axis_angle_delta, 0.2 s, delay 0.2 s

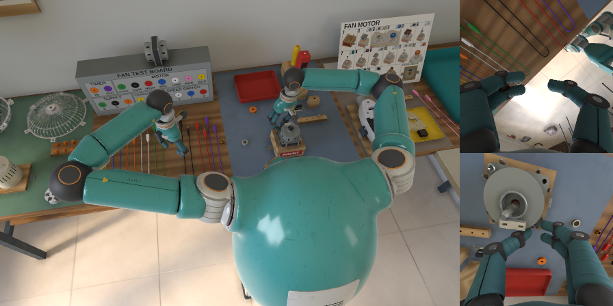R 430 -62 111, -3 8 -100, -25 96 9, 13, tips 0 -16 146, 12 15 147, -12 14 147. L 317 345 202, -1 0 -100, -76 -65 1, 32, tips 0 25 130, 12 -24 131, -12 -24 131. Base. Camera -254 233 1068, 52 -7 -85, -15 -99 -1

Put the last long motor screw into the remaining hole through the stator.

right position: 0.1 -0.4 2.4; rotation: -0.01 0.01 1.00 0.8; gripper: 1.3; thumb: 0.0 0.0 0.0; index: 0.0 0.0 -0.1; middle: 0.0 0.0 0.0
left position: 0.0 0.0 0.0; gripper: 3.2; thumb: 0.0 0.0 0.0; index: 0.0 0.0 0.0; middle: 0.0 0.0 0.0
base: 0.0 0.0 0.0
